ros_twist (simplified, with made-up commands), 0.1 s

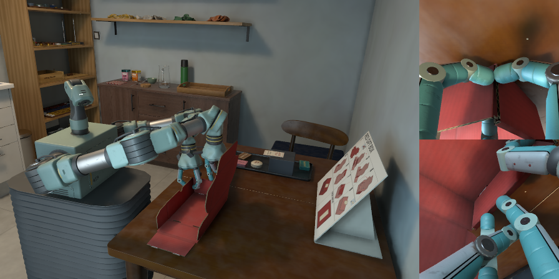R 551 49 91, 1 10 -100, -2 100 10, 30, tips 0 34 130, 13 11 155, -17 7 155. L 462 68 17, 17 -15 -97, 22 97 -11, 7, tips 0 15 130, 6 0 130, -12 -6 130. Base. Camera 793 -962 620, -24 91 -34, 96 27 4

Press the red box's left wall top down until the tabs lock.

right_twist: {linear: {x: 0.000, y: 0.000, z: 0.000}, angular: {x: 0.00, y: 0.00, z: 0.00}}
right_gripper: {position: 0.033}
right_thumb: {thumb_x: 0.000, thumb_y: 0.000, thumb_z: 0.000}
right_index: {index_x: 0.000, index_y: 0.000, index_z: 0.000}
right_middle: {middle_x: 0.013, middle_y: -0.009, middle_z: 0.001}
left_twist: {linear: {x: -0.001, y: -0.003, z: 0.001}, angular: {x: 0.00, y: 0.00, z: 0.00}}
left_gripper: {position: 0.000}
left_thumb: {thumb_x: 0.000, thumb_y: 0.000, thumb_z: 0.000}
left_index: {index_x: 0.000, index_y: 0.000, index_z: 0.000}
left_middle: {middle_x: 0.000, middle_y: 0.000, middle_z: 0.000}
cmd_vel: {linear: {x: 0.000, y: 0.000}, angular: {z: 0.00}}
